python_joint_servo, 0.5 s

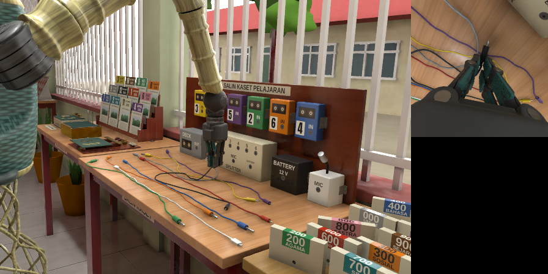R joints 128 6 -2 104 -2 -21 -8, 745 -283 77, 7 1 -100, 7 -100 -1, 11. Torso joints 690. Base. Camera -325 -1123 425, 76 63 -18, 64 -76 3
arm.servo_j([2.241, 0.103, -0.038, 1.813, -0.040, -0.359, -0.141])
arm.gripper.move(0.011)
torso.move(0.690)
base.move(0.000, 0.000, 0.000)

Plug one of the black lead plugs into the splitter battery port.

arm.servo_j([2.154, 0.110, -0.115, 1.640, 0.077, -0.444, 0.025])
arm.gripper.move(0.000)
